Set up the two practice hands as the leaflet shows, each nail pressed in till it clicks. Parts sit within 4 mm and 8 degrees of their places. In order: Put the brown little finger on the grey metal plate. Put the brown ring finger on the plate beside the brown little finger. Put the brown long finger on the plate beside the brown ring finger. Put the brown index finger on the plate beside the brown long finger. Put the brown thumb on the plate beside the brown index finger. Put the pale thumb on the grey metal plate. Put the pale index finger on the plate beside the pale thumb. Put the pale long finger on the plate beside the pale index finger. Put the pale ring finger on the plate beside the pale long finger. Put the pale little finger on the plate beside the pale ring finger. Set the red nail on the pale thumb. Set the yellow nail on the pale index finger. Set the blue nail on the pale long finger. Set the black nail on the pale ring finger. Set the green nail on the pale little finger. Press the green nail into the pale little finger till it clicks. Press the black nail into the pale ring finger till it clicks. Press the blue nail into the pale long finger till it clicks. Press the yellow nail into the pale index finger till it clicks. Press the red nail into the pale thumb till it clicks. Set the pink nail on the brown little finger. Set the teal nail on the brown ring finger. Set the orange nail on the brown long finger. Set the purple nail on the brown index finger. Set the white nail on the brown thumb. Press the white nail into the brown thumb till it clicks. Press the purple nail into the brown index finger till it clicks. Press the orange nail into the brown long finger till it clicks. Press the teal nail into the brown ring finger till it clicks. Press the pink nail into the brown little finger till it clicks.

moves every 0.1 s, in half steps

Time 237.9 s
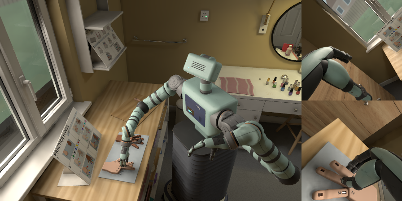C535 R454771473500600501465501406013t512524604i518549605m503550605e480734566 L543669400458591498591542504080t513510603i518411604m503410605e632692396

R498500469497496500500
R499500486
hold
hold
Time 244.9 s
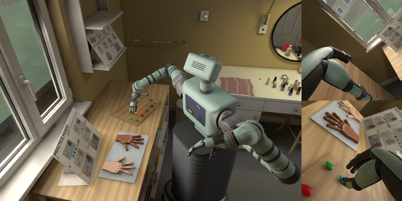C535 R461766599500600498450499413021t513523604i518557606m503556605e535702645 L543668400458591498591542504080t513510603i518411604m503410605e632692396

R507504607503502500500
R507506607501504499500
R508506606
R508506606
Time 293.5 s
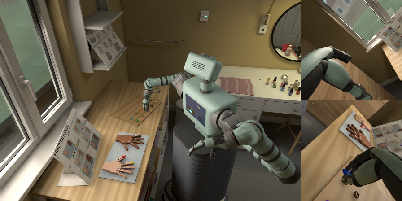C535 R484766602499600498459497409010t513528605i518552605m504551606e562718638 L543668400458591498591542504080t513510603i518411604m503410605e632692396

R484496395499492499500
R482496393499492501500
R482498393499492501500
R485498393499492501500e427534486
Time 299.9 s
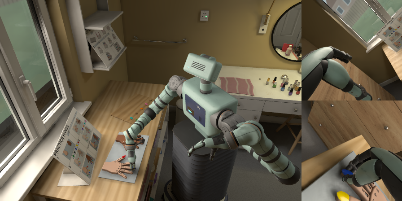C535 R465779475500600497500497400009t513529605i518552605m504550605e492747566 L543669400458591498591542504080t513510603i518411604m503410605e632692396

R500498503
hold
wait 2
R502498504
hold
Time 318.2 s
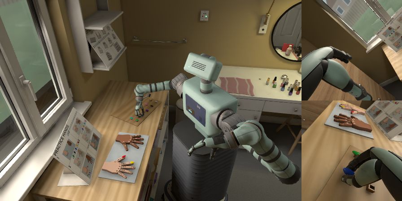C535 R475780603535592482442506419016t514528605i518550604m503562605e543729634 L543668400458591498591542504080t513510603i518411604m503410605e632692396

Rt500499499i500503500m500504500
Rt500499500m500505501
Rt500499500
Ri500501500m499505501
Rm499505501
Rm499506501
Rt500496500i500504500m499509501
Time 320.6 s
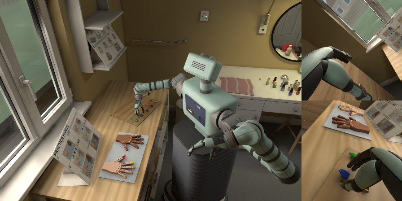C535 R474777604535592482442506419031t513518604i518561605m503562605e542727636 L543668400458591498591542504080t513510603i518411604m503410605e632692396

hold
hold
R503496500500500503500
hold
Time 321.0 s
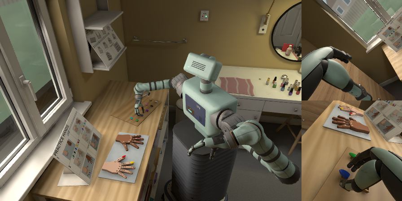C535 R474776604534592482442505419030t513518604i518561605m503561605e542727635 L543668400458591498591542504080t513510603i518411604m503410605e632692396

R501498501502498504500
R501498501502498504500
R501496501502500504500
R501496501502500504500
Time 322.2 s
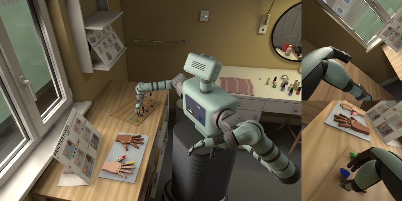C535 R474776604525596486443503418030t513518604i518561605m503561605e546729635 L543668400458591498591542504080t513510603i518411604m503410605e632692396

R500496500500500503500
R500498500500500503500e507512493
R501498501500500506500e509512492
R503496500502500504500
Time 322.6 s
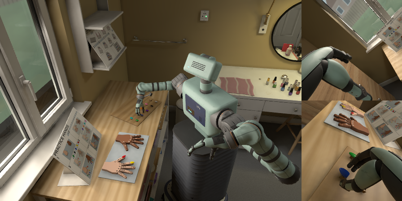C535 R474776604522597487443502418030t513518604i518561605m503561605e547730634 L543668400458591498591542504080t513510603i518411604m503410605e632692396

R503496500502498504500
R501498501502498504500
R501498501502500504500
R501496501502500504500
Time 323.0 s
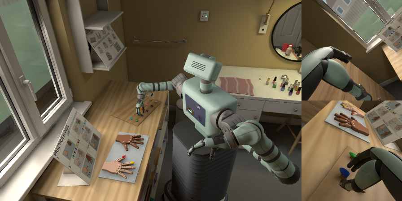C535 R474776604519597488444501417030t513518604i518561605m503561605e549731633 L543668400458591498591542504080t513510603i518411604m503410605e632692396

R501496501502500504500
R501498501502500504500
R503498500502498504500
R503498500502498504500
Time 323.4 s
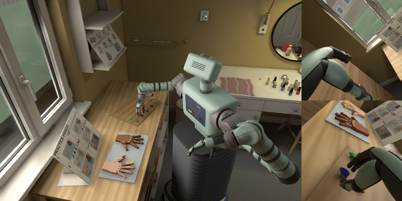C535 R474776604516598490444501417030t513518604i518561605m503561605e550731633 L543668400458591498591542504080t513510603i518411604m503410605e632692396

R501498501502500504500
R500496500502500504500
R500496500502500504500
R503498500502500504500
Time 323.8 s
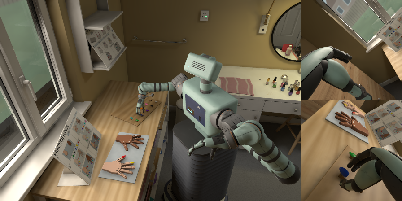C535 R474776604513599491444500417030t513518604i518561605m503561605e551732632 L543668400458591498591542504080t513510603i518411604m503410605e632692396

R503498500502498504500
R501498501502498504500
R501498501502500504500
R501496501502500504500
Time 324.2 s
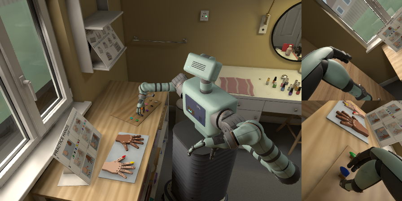C535 R475776605510599493445499417030t513518604i518561605m503561605e553733631 L543668400458591498591542504080t513510603i518411604m503410605e632692396

hold
R501498501500500503500
R501498501500498506500
R501498501500498506500
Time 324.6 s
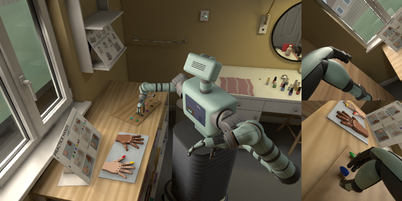C535 R475776605507600493446498416030t513518604i518561605m503561605e554733631 L543668400458591498591542504080t513510603i518411604m503410605e632692396

R503498500502500504500
R501496499502500504500
R500496500502500504500
R501498501502500504500
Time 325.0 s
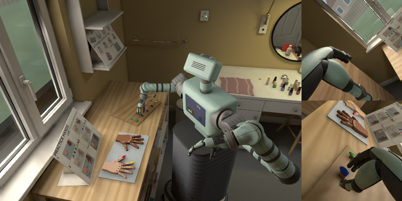C535 R475776605503600495446497416030t513518604i518561605m503561605e555734630 L543668400458591498591542504080t513510603i518411604m503410605e632692396

R501498501502498504500
R501498501502498504500
R501498501502500504500
R501498501502500504500
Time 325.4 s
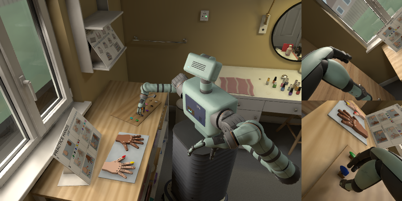C535 R475776605500600496446497416030t513518604i518561605m503561605e557735629 L543668400458591498591542504080t513510603i518411604m503410605e632692396

R501496501502500504500
hold
hold
hold
R501500501
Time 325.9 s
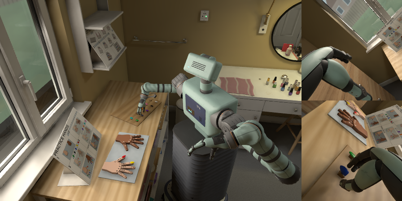C535 R475776605499600497446496416030t513518604i518561605m503561605e558735629 L543668400458591498591542504080t513510603i518411604m503410605e632692396

hold
R501500501
R503500503
R502498504
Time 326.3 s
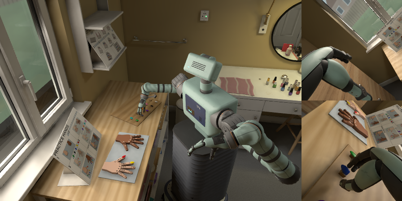C535 R475776606499600496446496416030t513518604i518561605m503561605e558735628 L543668400458591498591542504080t513510603i518411604m503410605e632692396

R502498504
R503498503
hold
R501498501
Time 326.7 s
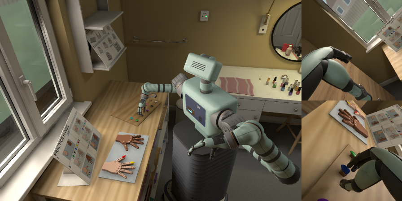C535 R476776606499600496446496416030t513518604i518561605m503561605e558735628 L543668400458591498591542504080t513510603i518411604m503410605e632692396

hold
hold
R500498503
hold
hold
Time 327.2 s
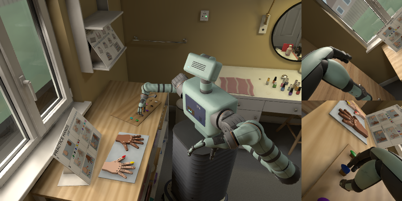C535 R476776606499600496446496416030t513518604i518561606m503561605e558735628 L543668400458591498591542504080t513510603i518411604m503410605e632692396

R503498503i499499500
hold
hold
Ri500498499
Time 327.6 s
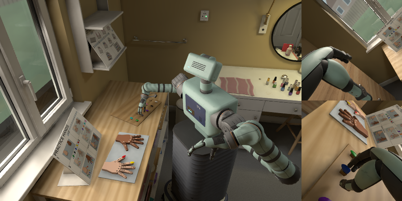C535 R476776606499600496446496416030t513518604i517562606m503561605e559735628 L543668400458591498591542504080t513510603i518411604m503410605e632692396

Ri500497499
hold
hold
hold
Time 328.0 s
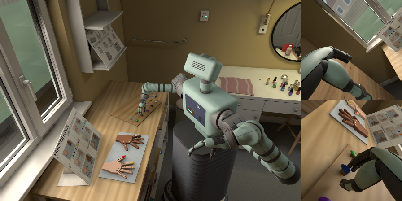C535 R476776606499600496446496416030t513518604i517561605m503561605e559735628 L543668400458591498591542504080t513510603i518411604m503410605e632692396

R496498499i501498500
R494498495
R494500495
R496502496i500500501
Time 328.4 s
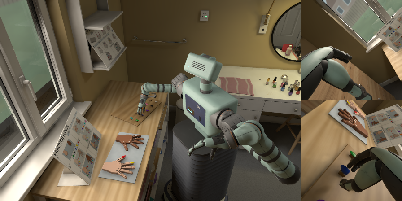C535 R475776606499600496446496416029t513518604i518559605m503561605e558735628 L543668400458591498591542504080t513510603i518411604m503410605e632692396

R499504499i500501501
R500506500
R501504501i500501500
R502502504
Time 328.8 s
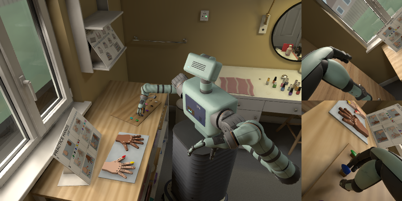C535 R475778605499600496446496416029t513518604i518560606m503561605e557736628 L543668400458591498591542504080t513510603i518411604m503410605e632692396

hold
hold
hold
R501498501
hold
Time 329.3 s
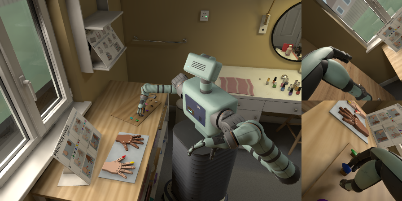C535 R475778606499600497446496416030t513518604i518561606m503561605e558736628 L543668400458591498591542504080t513510603i518411604m503410605e632692396

R503498503
hold
R501498501
R500498503
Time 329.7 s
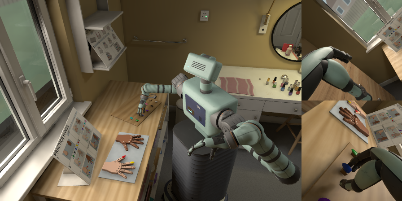C535 R475778606499600496446496416030t513518604i518561606m503561605e558736628 L543668400458591498591542504080t513510603i518411604m503410605e632692396

hold
R501498501
hold
hold
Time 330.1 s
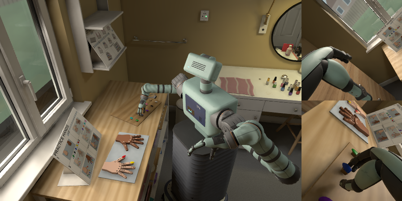C535 R475778606499600496446496416030t513518604i518561606m503561605e558736628 L543668400458591498591542504080t513510603i518411604m503410605e632692396

hold
hold
R501498501
hold
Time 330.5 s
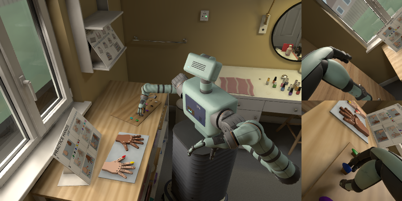C535 R475778606499600496446496416030t513518604i518561606m503561605e558736628 L543668400458591498591542504080t513510603i518411604m503410605e632692396

hold
hold
R501498501
hold
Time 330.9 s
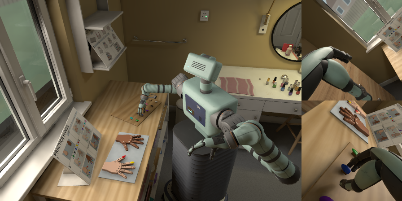C535 R475778607499600496446496416030t513518604i518561606m503561605e558736628 L543668400458591498591542504080t513510603i518411604m503410605e632692396

hold
hold
R499498499
Re498508493
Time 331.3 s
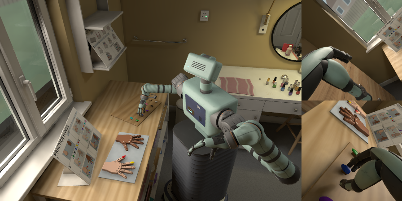C535 R475778606499600497446496416030t513518604i518561606m503561605e558736628 L543668400458591498591542504080t513510603i518411604m503410605e632692396

R499498499
R498498496
R497498495
R497498495
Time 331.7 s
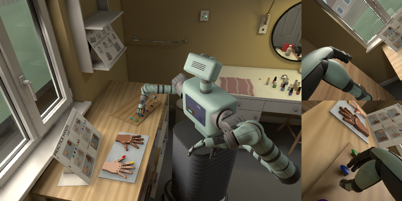C535 R475779605499600496446496416030t513518604i518561606m503561605e557737627 L543668400458591498591542504080t513510603i518411604m503410605e632692396

R498498496
hold
hold
hold
R503500497501498501500t500501500i499497499m500499499
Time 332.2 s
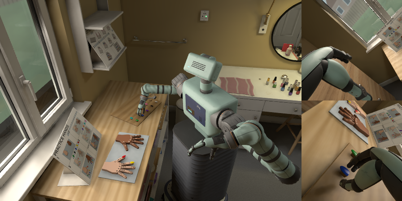C535 R475779605499600497447496416030t513518604i518561606m503561605e557737627 L543668400458591498591542504080t513510603i518411604m503410605e632692396

R504502493t500503500i499496499m500498500
R504502490t500501500i500498500m500499500
R502500491t500503500i500498500m500499500
Rt500499500i500501500
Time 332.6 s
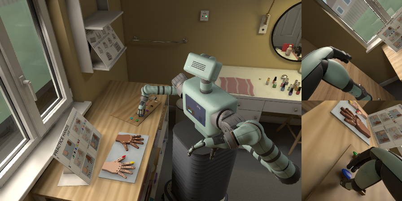C535 R475779603498600497447497415025t513521604i518557605m503559605e558738626 L543668400458591498591542504080t513510603i518411604m503410605e632692396

R501498499t500499500
Ri500502500
R501498501
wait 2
Rt500504500i500496500m500496500
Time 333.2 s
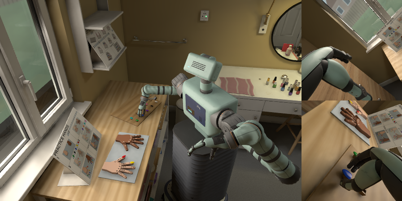C535 R475779603498600497447497415027t513519604i518559605m503559605e558738626 L543668400458591498591542504080t513510603i518411604m503410605e632692396

hold
Rt500504500i500496500m500496500
Rt500504500i500496500m500495500
Ri500496500
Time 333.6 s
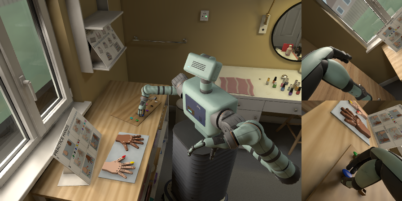C535 R475779603498600497447497415016t513524604i517554605m503553605e558738626 L543668400458591498591542504080t513510603i518411604m503410605e632692396

Rt500503500i500496500m500495500
Rt500503500i500495500m500495500
Rt500503500i500495500m500495500
Rt499500500i500499500m500499500
